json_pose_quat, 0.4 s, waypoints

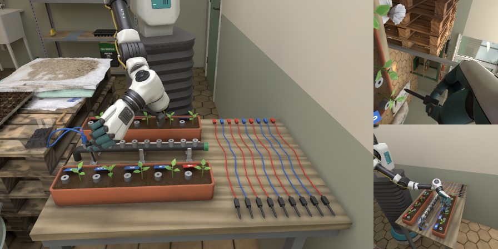R 614 -390 185, -22 -83 -52, 97 -25 -2, 0, tips 15 36 123, 16 58 125, 7 45 63, -10 43 56, -22 42 51. Base. Camera 1196 -376 586, -77 34 -53, 40 92 1
{"arm": {"position": [0.614, -0.390, 0.185], "rotation": [0.296, 0.684, 0.538, -0.393], "gripper": 0.000, "thumb": [0.015, 0.036, 0.123], "index": [0.016, 0.058, 0.125], "middle": [0.007, 0.045, 0.063], "ring": [-0.010, 0.043, 0.056], "little": [-0.022, 0.042, 0.051]}, "base": [0.000, 0.000, 0.000]}

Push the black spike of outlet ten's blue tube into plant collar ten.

{"arm": {"position": [0.617, -0.389, 0.142], "rotation": [0.335, 0.630, 0.542, -0.444], "thumb": [0.018, 0.050, 0.118], "index": [0.019, 0.043, 0.119], "ring": [-0.011, 0.043, 0.055]}}
